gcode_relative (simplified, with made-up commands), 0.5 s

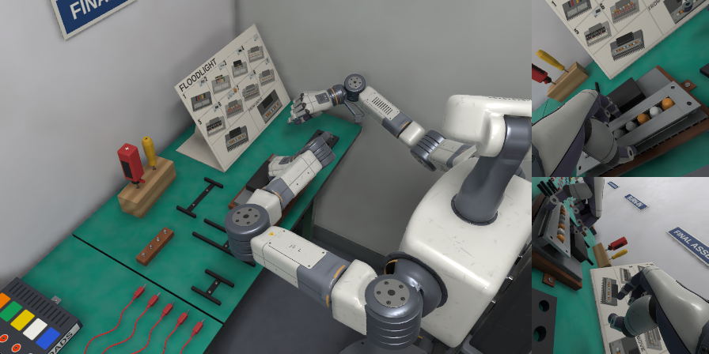R 687 -302 102, 56 38 -74, 12 84 53, 15, tips 15 26 124, 15 68 125, 6 44 74, -10 40 66, -21 39 59. L 563 -94 57, 3 -2 -100, -98 -17 -3, 34, tips 15 -12 125, 15 -78 125, 6 -45 63, -10 -43 56, -22 -42 51. Base. Camera -15 653 1068, 45 -52 -72, -75 -66 0

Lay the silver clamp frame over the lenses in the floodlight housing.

T1 G91 G1 X0.0 Y0.0 Z0.0 A0.0 B0.0 C0.0 S14.4
T2 G91 G1 X0.2 Y-0.1 Z-0.6 A0.0 B0.0 C0.0 S40.9
T2 M100 (thumb) -0.2 15.9 1.1
T2 M100 (index) -0.8 -17.9 1.6
